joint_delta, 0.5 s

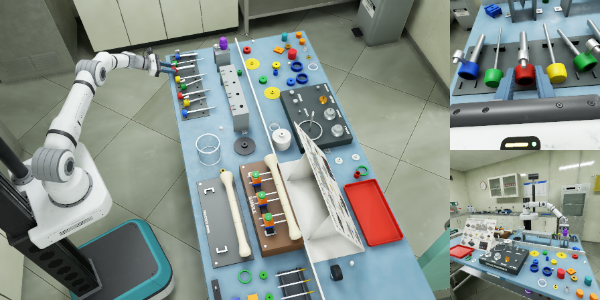R joints -50 80 51 -80 57 -57, 699 475 41, 83 -29 -47, -33 -95 -1, 30. Torso joints 614. Base. Camera 232 -961 1466, 25 51 -82, 86 -51 -5

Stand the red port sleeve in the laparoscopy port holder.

R520352620535519601471
